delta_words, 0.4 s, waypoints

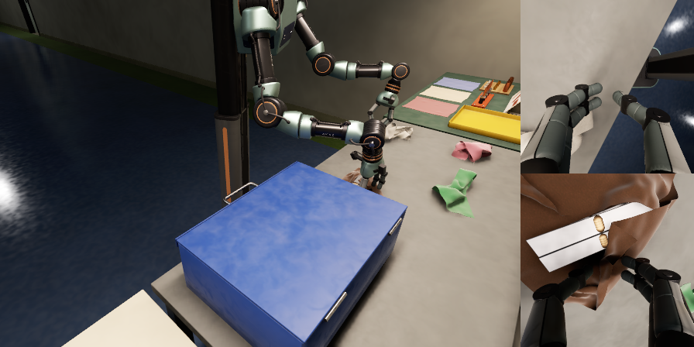R 385 607 860, 23 95 19, 75 -30 59, 40, tips 0 -29 145, 12 28 147, -12 28 147. L 517 542 1261, -29 94 -18, -93 -23 27, 15, tips 0 16 146, 12 -15 147, -12 -16 147. Base. Camera 1458, 0 54 84, 100 0 0

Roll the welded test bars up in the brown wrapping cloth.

R right 6 down 5 away 6 tipaway 0 open 1t500499500i500500500m500500501 L right 0 tipaway 0 open 1t500500500i500500500m500500500
